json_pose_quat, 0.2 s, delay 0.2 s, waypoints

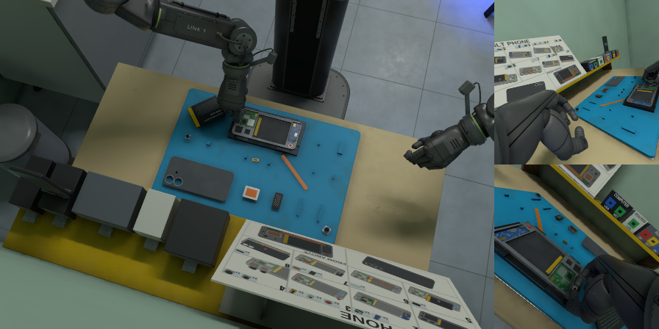R 391 -77 32, 0 7 -100, 100 1 0, 1, tips 15 29 91, 15 49 92, 5 36 58, -8 35 51, -18 34 46. L 433 323 144, -1 -50 -86, -86 44 -25, 5, tips 14 -27 91, 15 -52 91, 5 -37 62, -9 -34 55, -18 -33 50. Base. Camera 855 113 1068, -30 -12 -95, -28 96 -3
{"right": {"position": [0.391, -0.077, 0.032], "rotation": [0.022, -0.705, -0.709, -0.024], "gripper": 0.001, "thumb": [0.015, 0.029, 0.091], "index": [0.015, 0.049, 0.092], "middle": [0.005, 0.036, 0.058], "ring": [-0.008, 0.035, 0.051], "little": [-0.018, 0.034, 0.046]}, "left": {"position": [0.433, 0.323, 0.144], "rotation": [0.133, 0.481, -0.837, 0.225], "gripper": 0.005, "thumb": [0.014, -0.027, 0.091], "index": [0.015, -0.052, 0.091], "middle": [0.005, -0.037, 0.062], "ring": [-0.009, -0.034, 0.055], "little": [-0.018, -0.033, 0.050]}, "base": [0.000, 0.000, 0.000]}

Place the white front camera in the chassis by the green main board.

{"right": {"position": [0.389, -0.077, 0.028], "rotation": [0.032, -0.701, -0.711, -0.035], "gripper": 0.000, "thumb": [0.014, 0.032, 0.090], "index": [0.016, 0.047, 0.090], "ring": [-0.008, 0.034, 0.052], "little": [-0.017, 0.034, 0.046]}, "left": {"position": [0.432, 0.324, 0.144], "gripper": 0.006, "thumb": [0.014, -0.026, 0.090], "index": [0.015, -0.052, 0.092], "ring": [-0.009, -0.034, 0.056]}}
